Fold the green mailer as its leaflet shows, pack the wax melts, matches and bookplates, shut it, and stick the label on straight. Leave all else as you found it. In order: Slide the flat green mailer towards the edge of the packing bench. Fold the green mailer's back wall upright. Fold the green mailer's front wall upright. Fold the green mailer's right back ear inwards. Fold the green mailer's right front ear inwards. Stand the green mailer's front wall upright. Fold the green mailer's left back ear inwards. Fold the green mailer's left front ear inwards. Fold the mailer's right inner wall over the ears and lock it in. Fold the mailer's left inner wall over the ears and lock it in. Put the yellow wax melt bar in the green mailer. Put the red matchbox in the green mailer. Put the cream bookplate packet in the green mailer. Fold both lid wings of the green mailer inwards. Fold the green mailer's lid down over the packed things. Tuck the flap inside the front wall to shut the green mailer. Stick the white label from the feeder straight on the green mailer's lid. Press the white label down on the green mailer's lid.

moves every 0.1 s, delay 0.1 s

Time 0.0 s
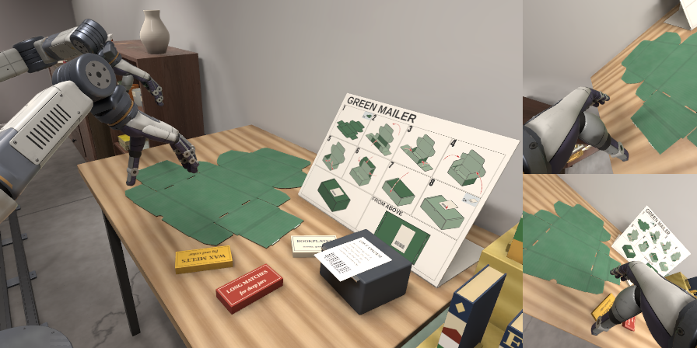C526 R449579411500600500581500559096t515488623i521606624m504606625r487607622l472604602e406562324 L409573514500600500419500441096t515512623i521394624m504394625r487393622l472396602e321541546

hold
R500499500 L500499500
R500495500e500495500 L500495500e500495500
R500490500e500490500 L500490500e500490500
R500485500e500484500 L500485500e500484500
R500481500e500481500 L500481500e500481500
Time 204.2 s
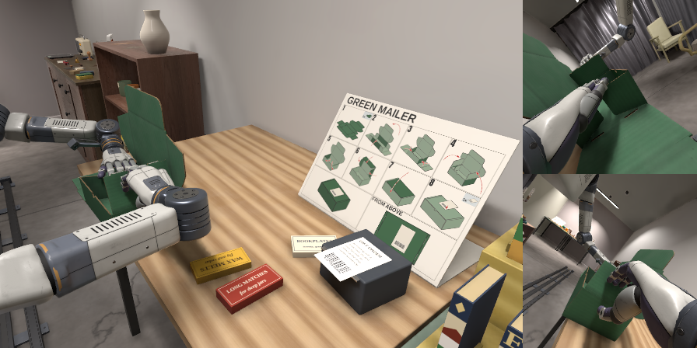C526 R432598415456571554454430555056t515512625i521582626m504585625r488586621l472589609e412573322 L399622467520584450456553572028t551394574i527356597m504347601r483355597l460377585e305580495

R487507518493500495500i500504499e503498501 Ll499500498
R490508515490500492500i500502500 Ll499499497
R493510511487500490500i500500501 Ll499499497
R496509508487500489500i500499501m500503501 Ll499498496
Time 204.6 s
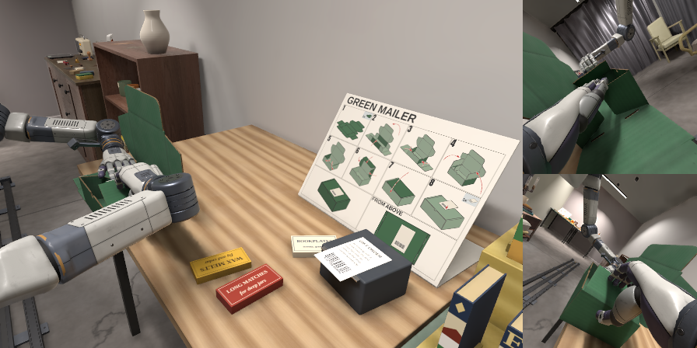C526 R427600421462580546449440561062t515508625i521587625m504584625r488585621l472589609e412573323 L400622467520584450456553572028t551395574i527356597m504347601r483355597l460377586e305579495

R497508505489500491500 Lt501501502l499498495
R498506504492500493500m500503500 Ll499498495
Rm500502500 Lt500501502l499497494
R500502502498500499500 Ll499498495
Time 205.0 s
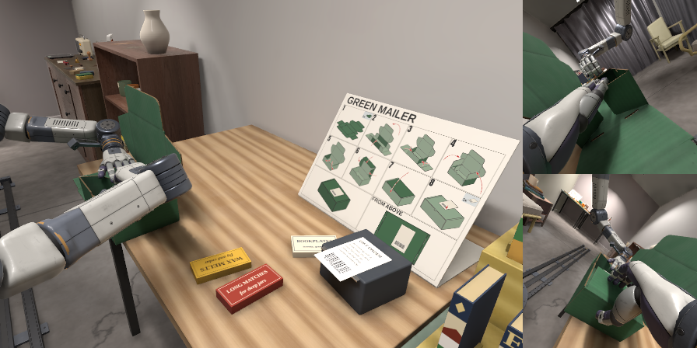C526 R426603423472589535442455568063t515508625i521586626m504586625r488585621l472589609e415570323 L399622467520584450456553572028t551395574i527356597m504347601r483355597l460375583e305579495

Ll498498494
Ll498498494
Rt500501500i500498500m500498500r500499500l500498500 Ll498498494
R500505502495501496500t500504500m500499500 Ll499498495
R498509504489501492500t500512500i500495500m500497500r500496500l500495500 Ll499499495
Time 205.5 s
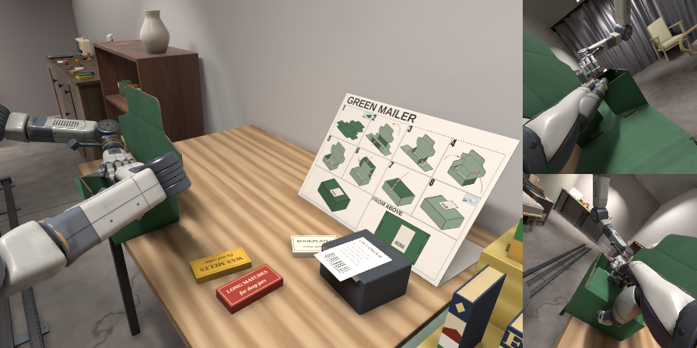C526 R426604423472590534442456569063t515508625i521585626m504587625r488585621l473587610e416570323 L399622467519584450456553572028t549394574i527356597m504347601r483355597l459372578e305579495

R497512504486501489500t501521497i500490499m500494499l500498499
R498513503485501488500t502526495i500486499m500491499r500495500l499498498 Ll499499496
R499512502485501488500t501519496m500492499r500495500l499499498 Ll501504504
R499512502486501488500i500488499m500492500r500495500l499497498 Ll501503504
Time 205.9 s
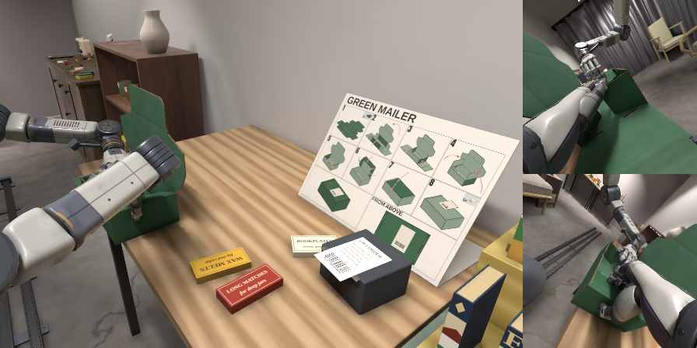C526 R426608423487598516439480576043t515522623i521579625m504581624r488580621l473580611e419568324 L399622467519584449455553572027t549394574i527356597m504347601r483355597l458371573e306579495

R498512502486500489500i500489498r500494500l500496499 Ll501503505
R498512502486500490500t501512498i499489498 Ll500502504
R499512501489500493500t502515497i499487497m500494499r500494500l500495500 Ll500502504
R501512500494500496500t502516497m500494499l500496500 Ll500502504
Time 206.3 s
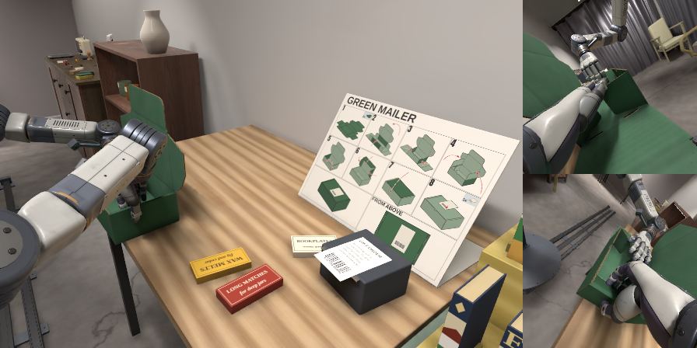C526 R426610422503600497438504578032t515527622i521573625m504574624r488574621l473576609e423566328 L399622467519584449455553572028t548394574i527356597m504347601r483355597l459374579e306579495

R502510498500500501500t502518496i500489498m500494499r500496500l500496500 Ll500502504
R503508497505499505500t502517496i500489498 Ll500502504
R504507496507499507500t502517496i500489498m500495499r500498500l500497500
R503506496508500508500t502516496i499487497m500494499r500498500l500497500 Ll500502503
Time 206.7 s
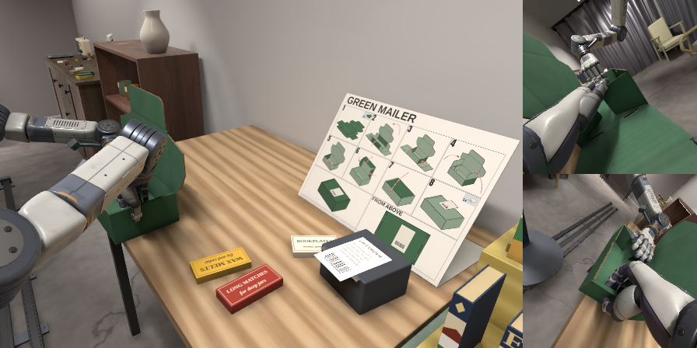C526 R428611421503600498437503578020t516535620i521569625m504570624r488570621l473572609e424566328 L399622467519584449455553572028t548394575i527356597m504347601r483355597l459375582e306579495

R503504496509500508500t502514496i499486496m500493498r500497500l500497500 Ll501503504
R503504496509500509500t502513496i499484495m500492498r500497500l500497500 Lt502501501l501503504
R503503496509500508500t502513496i500483495m500491497r500496499l500497500 Ll500502502
R503502496508500507500t502512497i500482495m500490497r500495499 Lt502501500l500502503
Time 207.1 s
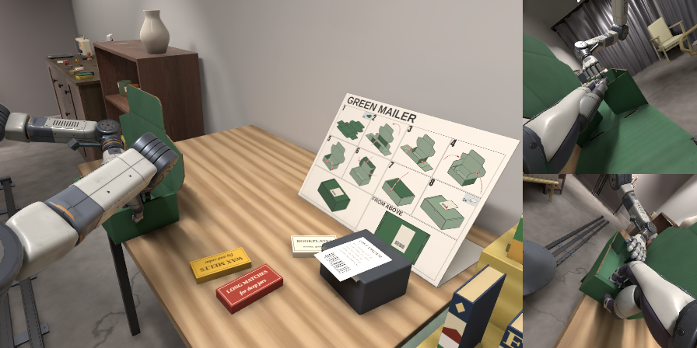C526 R429611420493599510438488577013t515540619i520568625m504568624r488568622l472568609e421566323 L399622467519584450456553572028t549394575i527356597m504347601r483355597l461377585e305580495

R502502497506500505500l500498500 Ll500502503
R502502499504500504500t502511497i499483494m501490497r500495499l500497500 Ll499501502
R501501500504500503500t502510497i499484494m501491497r500495499l500496500 Ll499502502
R501500500505500504500t502510497i500484494r500497499l500498500 Lt502501501l499501501
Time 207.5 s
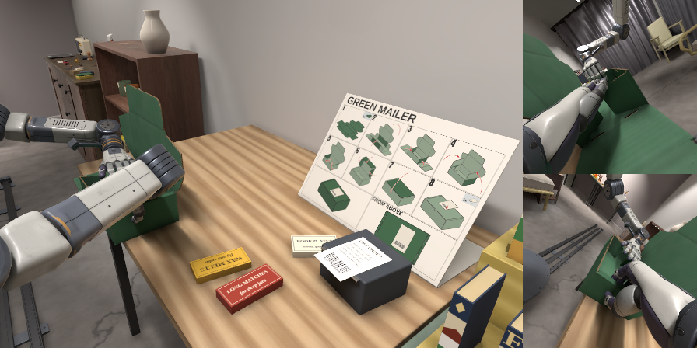C526 R429611419487598517439478576003t515545618i520563624m504563624r488564621l472566609e419566321 L399622467520584450456553572028t549395574i527356597m504347601r483355597l460377585e305579495

R502499499506500505500l501497499 Lt501501501
R502498499506500505500m500492497r500497499 Lt502501501
R502498499505500504500 Lt501501502
R502499500
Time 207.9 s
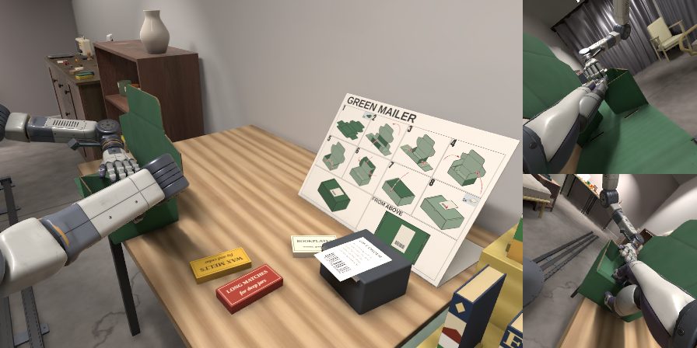C526 R429611419481595524440469574003t516545619i522562624m504563624r487564621l473566609e418567321 L399622467520584450456553572028t549394574i527356597m504347601r483355597l460377585e305579495

R502499500501501501500
hold
hold
R500501502494501496500
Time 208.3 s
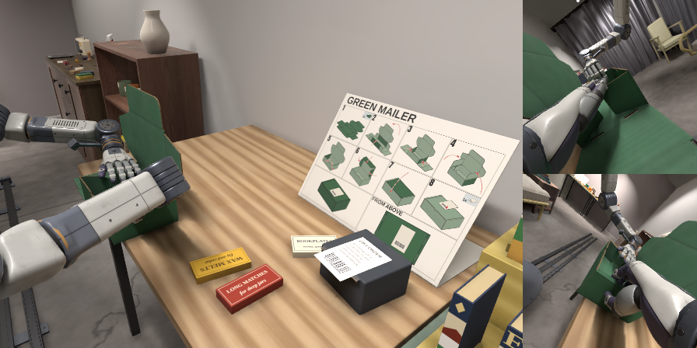C526 R429611419480595525440468574003t516544619i522562624m504562624r487563621l473566609e417568321 L399622467520584450456553572028t550394574i527356597m504347601r483355597l460377585e305579495

R499502504489501491500
R498502506486501488500
R497504506486501489500i498485494l500499500
R498505506488501491500 Ll500502502
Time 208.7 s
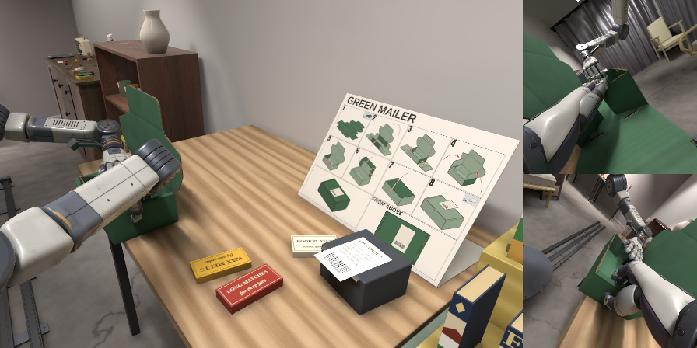C526 R429611419492599511438487577003t516543620i522561624m504561624r487562621l473564609e420566322 L399622467520584450456553572028t549394574i527356597m504347601r483355597l460377585e305579495

R499506505491501493500t501509497i499490496m500496498r500499500
Rt500504499i501497499m500499500r500501500
R500505503t500500499i501502501m500502501r500502500l500501500 Ll499501501
R502500504t500498500i501504501m500504501r500504500l500503500
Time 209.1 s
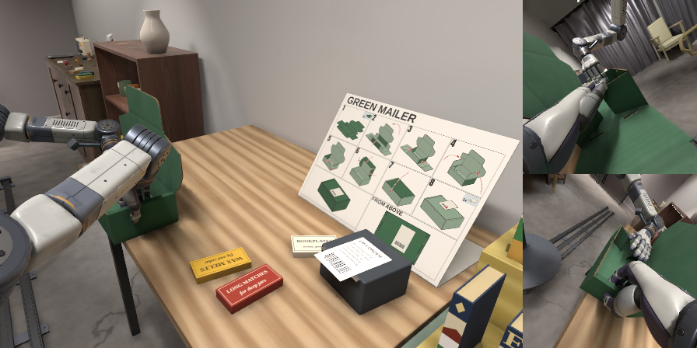C526 R428611420500600501438500579005t516541620i522561624m504561624r487562620l473564609e423565325 L399622467520584450456553572028t549394574i527356597m504347601r483355597l460378586e305579495

R504493505t500497500i500505500m500505500r500505500l500505500 Ll499500500
R507480507
R509470507i500501500
R511470502
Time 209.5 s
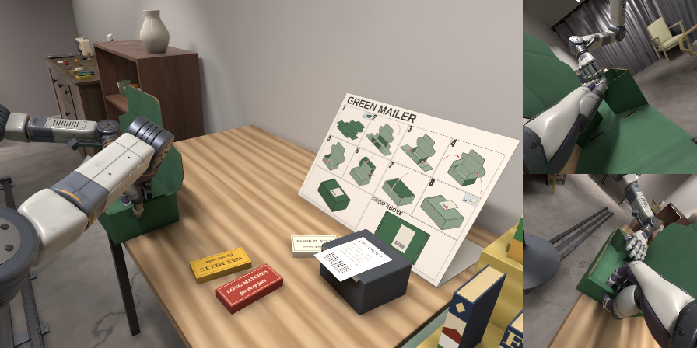C526 R430606421500600501438500579014t516537621i522566624m504566624r487567620l473569609e424564326 L399622467520584450456553572028t549394574i527356597m504347601r483355597l460377585e305580495

R511479496501500501500 Ll500501501
R510491493502500502500t499494502i500501500m500501501r500501501l500502500
R508501493t499491503i499503500m500502501r500502501
R504510496501500501500t499490503i499503501m500502501l499502500
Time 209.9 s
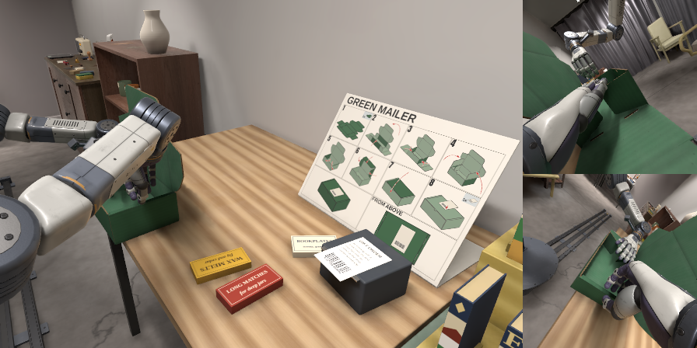C526 R434598420499600503438497579016t516535621i522566625m504567624r487568621l473570609e427561326 L399622467519584450456553572028t549394574i527356597m504347601r483355597l460377585e305579495

R502513499t500492502i499503501
R500514501t500495501r500501500l499501500
R501516501499500500500
R502517500m500501500
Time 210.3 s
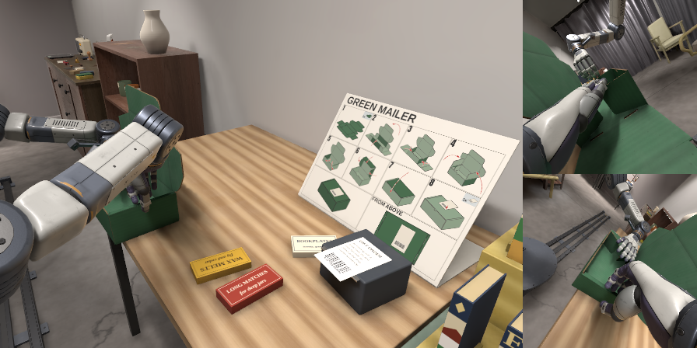C526 R434601419498600505438495579026t515526624i521566624m504568625r487569621l472571609e426561325 L399622467519584450456553572027t548394574i527356597m504347601r483355597l460377585e305579495

Ri500505501m500502501
Ri500506502 Lt504502501l500501502
Ri500507502m500503502
Ri500507503m500504502 Ll500501502
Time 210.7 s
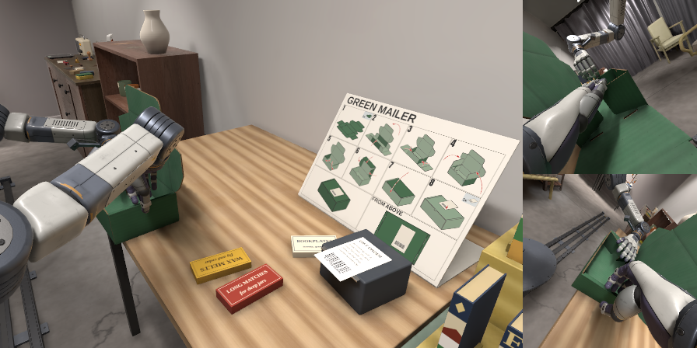C526 R434601420497600505438494579026t515525624i521566624m504567624r487570621l472572609e426562325 L399622467520584450456553572027t547394574i527356597m504347601r483355597l460377585e306579495

Ri500508503
Ri500508503 Lt503501501l500503503
R503509499t500496500i500513502m499508502r500503500l500503500 Ll500504504
R503498498i500514502m499509502 Ll500503503
R502489500t500493501i500518502m499512502r500506500l500506500 Ll499500500
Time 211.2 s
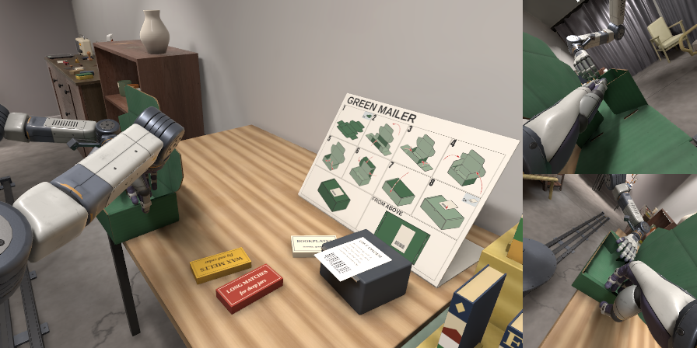C526 R434601419497600505438494579029t515524624i521567625m504569625r487570621l472572609e426561325 L399622467520584450456553572027t548394574i527356597m504347601r483355597l461379587e305579495

R500482504499501499500t500495500i500507500m500510501 Lt502502502l499499498
R496483510498502499500t500492500m500505499r500508500l500508500
R491490518498503499500i500498499m501501499 Ll499500499
R488497524498504499500t500492500i500503499m500503499r500508500l501505501 Ll500500501
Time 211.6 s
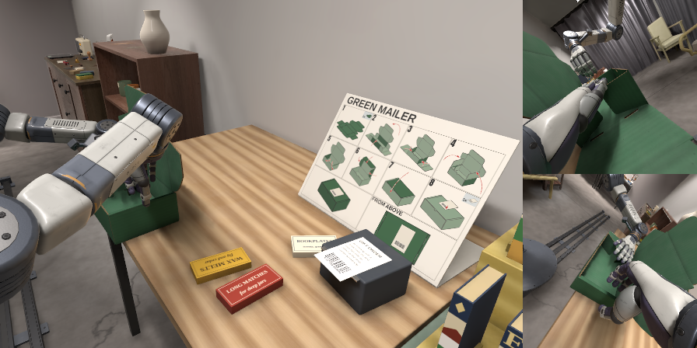C526 R434595420498600503439497579049t515517624i521582626m504581626r487577621l472579609e428560326 L399622467520584450456553572027t548394574i527356597m504347601r483355597l460378585e305580495

R487499526498505499500 Ll500501501
R487501525498504498500t500493500i500506500m500506500r500507500l500507500 Ll500501501
R488506523499504498500 Lt502501501
R489514521499503499500t500495500i500504500m500504500r500505500l499506499 Ll499501501
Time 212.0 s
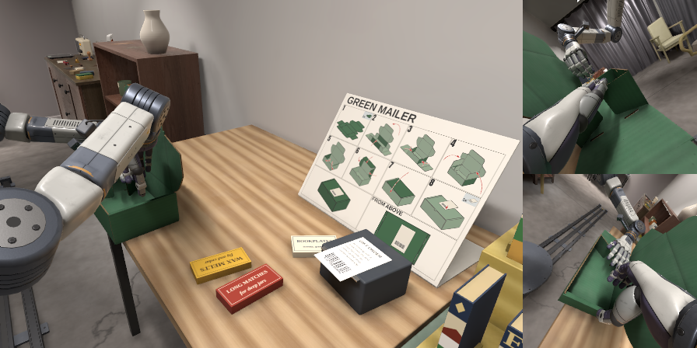C526 R429594429500600500444500583061t515509624i521585625m504585625r487585621l473586610e429563334 L399622467519584450456553572028t549394574i527356597m504347601r483355597l460377585e305579495

R490523518l500502499
R490533516500501500500m500502500
R491541513
R493542511 Ll500501502
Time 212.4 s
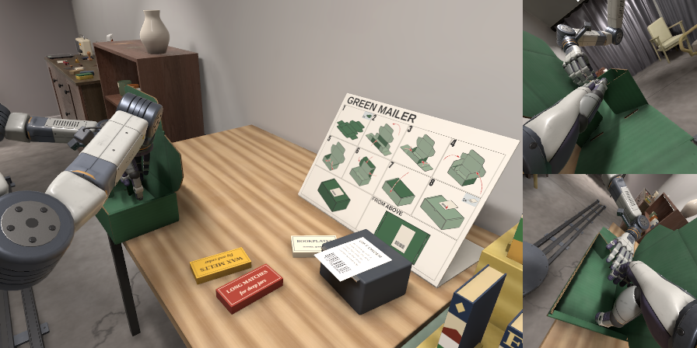C526 R424602437501600499447502585069t515505624i521589625m504589625r487590622l473589609e427568340 L399622467519584450456553572028t549394574i527356597m504347601r483355597l460377585e305579495

R495537508500500500500
R498529505
R499523503 Ll499501501
R501515501
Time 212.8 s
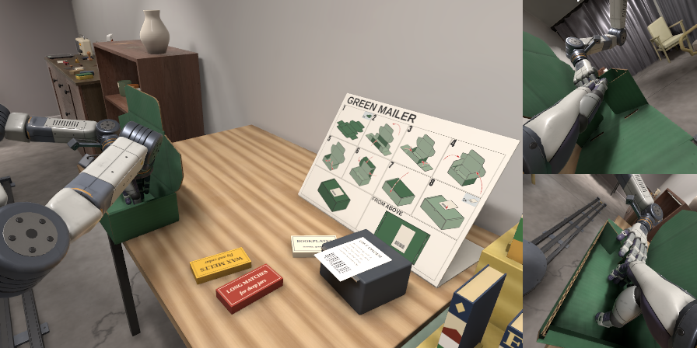C526 R422617440501600499447501585070t515504624i521589625m504589626r487590621l473588610e422573342 L399622467520584450456553572028t549394575i527356597m505347601r482355598l460377585e305579495

R501508500
hold
R502506499
Ll500501502
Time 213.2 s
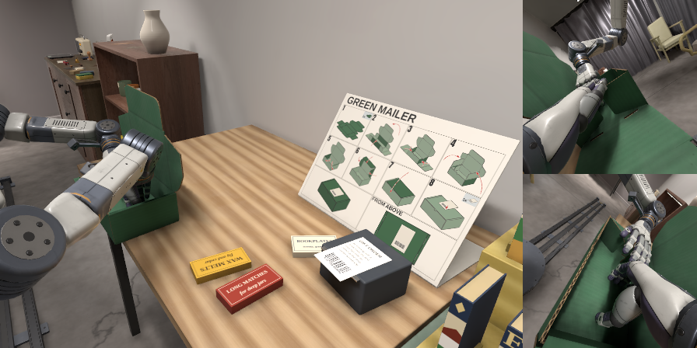C526 R421620440501600500447500585069t515504624i521589625m504588625r487590621l473588610e421574342 L399622467520584450456553572028t548394574i527356597m505347601r483355597l460377585e305579495

hold
Rm499502501 L498505502t503502501
R502507500 L496501504l500501502
L492494507
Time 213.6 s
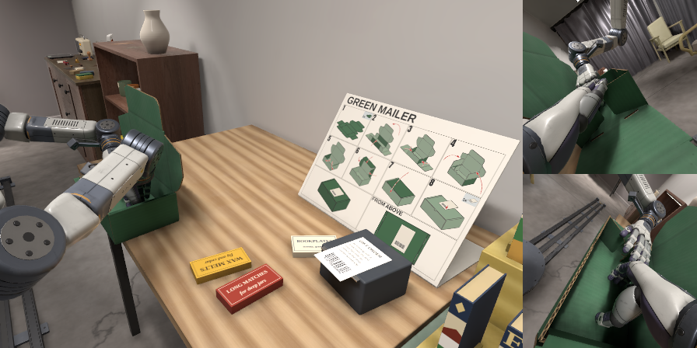C526 R421620440500600501447500585069t515504624i521589625m504588625r487590621l473588610e421574342 L399622467520584450456553572028t548394575i527356597m505347601r483355597l460377585e305579495

R501508499 L486487510t503501500
R501508499m499503501 L478483514500497501500t503500500l500499499
L468485516502493501500t504500499l500498497e456491513
L459489518503489500500e440488511
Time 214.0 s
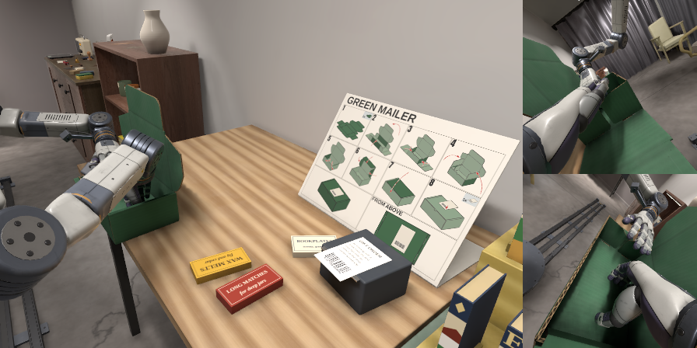C526 R422620441500600501447499585069t515504624i521589625m504588625r487590621l473588610e421574342 L392616471519585451453552571029t552396575i527356597m505347601r483355597l460378587e299578498

Ri499501501m499504502 L451493520505485500500t503500499
L447497520506482500500
L446499519506481500500
R501509499 L447503516505482500500
